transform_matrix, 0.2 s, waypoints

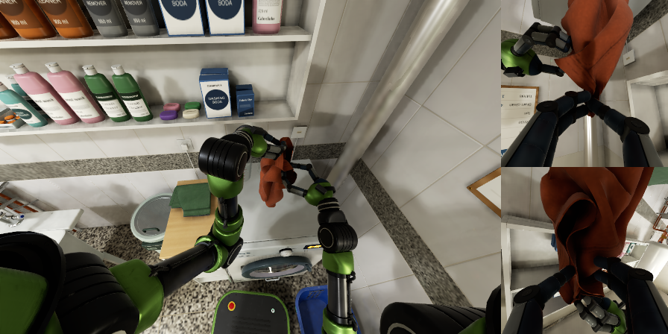R 490 -95 1242, 67 74 5, -68 64 -35, 26, tips 0 -22 145, 12 21 146, -12 21 146. L 499 -50 1342, 48 -72 -50, 86 51 10, 0, tips 0 13 143, 12 0 145, -12 0 145. Base. Head 5 48. Camera 111 6 1674, 66 6 -75, 9 -100 0
right matrix: 0.291 -0.684 0.669 0.490 -0.201 0.640 0.741 -0.095 -0.935 -0.350 0.049 1.242; gripper: 0.026; thumb: 0.000 -0.022 0.145; index: 0.012 0.021 0.146; middle: -0.012 0.021 0.146
left matrix: -0.177 0.857 0.484 0.499 0.478 0.505 -0.719 -0.050 -0.861 0.104 -0.499 1.342; gripper: 0.000; thumb: 0.000 0.013 0.143; index: 0.012 0.000 0.145; middle: -0.012 0.000 0.145
base: 0.000 0.000 0.000
head: 0.086 0.839

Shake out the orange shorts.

right matrix: 0.283 -0.692 0.664 0.493 -0.199 0.635 0.747 -0.093 -0.938 -0.343 0.042 1.244; gripper: 0.019; thumb: 0.000 -0.018 0.145; index: 0.012 0.017 0.146; middle: -0.012 0.017 0.146
left matrix: -0.176 0.858 0.483 0.498 0.481 0.503 -0.718 -0.049 -0.859 0.106 -0.501 1.342; thumb: 0.000 -0.015 0.127; index: 0.012 0.021 0.131; middle: -0.012 0.020 0.132
base: 0.001 0.000 0.000
head: 0.080 0.836
